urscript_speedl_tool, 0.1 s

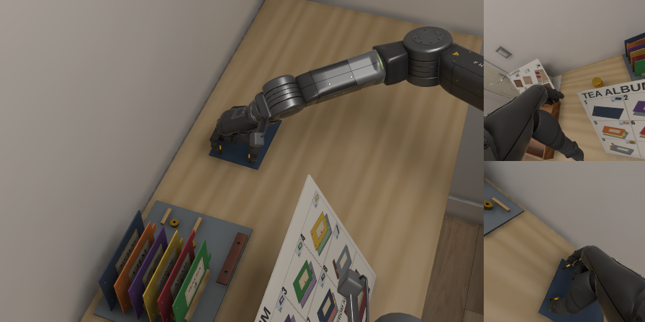R -43 1091 914, 0 100 0, -93 0 36, 49, tips 15 3 124, 15 89 126, 6 43 74, -10 40 65, -21 39 59. L 31 798 240, 0 100 0, 99 0 13, 96, tips 15 12 123, 21 -106 124, 4 -106 125, -13 -107 122, -28 -104 102. Base. Camera 1116, -2 78 63, 100 2 0

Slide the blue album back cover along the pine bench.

speedl(in_tool([-0.002, -0.005, -0.005, 0.00, 0.00, 0.00]), a=5) # right
rq_move(165) # right
set_thumb([0.000, 0.016, -0.001]) # right
set_index([0.001, -0.010, -0.001]) # right
set_middle([0.000, 0.000, 0.000]) # right
set_ring([0.000, 0.000, 0.000]) # right
set_little([0.000, 0.000, 0.000]) # right
speedl(in_tool([0.000, 0.000, 0.000, 0.00, 0.00, 0.00]), a=5) # left
rq_move(0) # left
set_thumb([0.000, 0.000, 0.000]) # left
set_index([0.000, 0.000, 0.000]) # left
set_middle([0.000, 0.000, 0.000]) # left
set_ring([0.000, 0.000, 0.000]) # left
set_little([0.000, 0.000, 0.000]) # left
set_base([0.000, 0.000, 0.00])
